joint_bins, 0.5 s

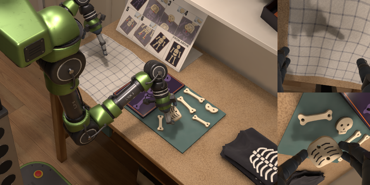R joints 9 4 111 -36 -113 -57, 515 -364 892, 44 -14 -89, 71 66 24, 60, tips 0 -39 145, 12 36 146, -12 41 146. L joints -1 15 103 42 -107 113, 540 139 913, -1 0 -100, 9 -100 0, 126, tips 0 75 145, 12 -74 147, -12 -74 147. Torso joints 627. Base. Camera -475 -984 2248, 53 43 -73, 69 -72 7

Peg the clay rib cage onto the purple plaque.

127 120 139 186 130 227 92 128 128 128 128 128 128 128 128 128 128 128 128 128 128 128 255 128 128 128 128 128 128 128 128 128 128 128 128 128
